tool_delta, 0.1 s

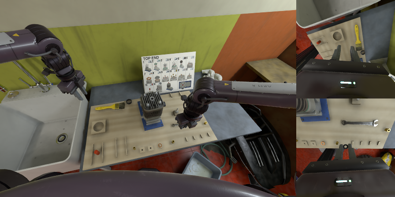R 191 569 251, -1 100 0, 96 1 30, 16. L -339 444 364, 0 100 0, 18 0 98, 30. Base. Head 3 52. Camera 1496, 0 79 61, 100 0 0

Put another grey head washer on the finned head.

R527479452500500493484 L500500499500500500500 B500500500 E500500
